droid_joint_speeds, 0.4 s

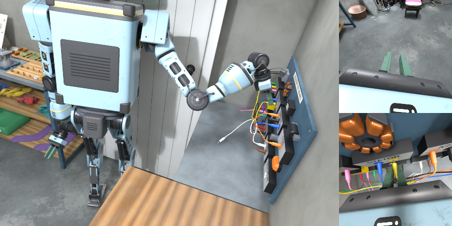R joints -27 36 96 101 23 -103 29, -76 -812 1063, -12 -53 -84, -98 22 1, 10. L joints 17 12 -117 24 93 -58 -2, -120 326 504, -80 26 -55, 42 89 -20, 22. Torso joints 513. Base. Camera -1047 -377 1598, 82 2 -58, 10 -99 11

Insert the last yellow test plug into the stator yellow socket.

[-0.01, 0.05, 0.01, -0.13, 0.00, 0.06, -0.03, 1.00, 0.01, 0.01, -0.01, 0.03, -0.01, 0.00, 0.03, 0.80, 0.000, 0.000, 0.000, 0.000]
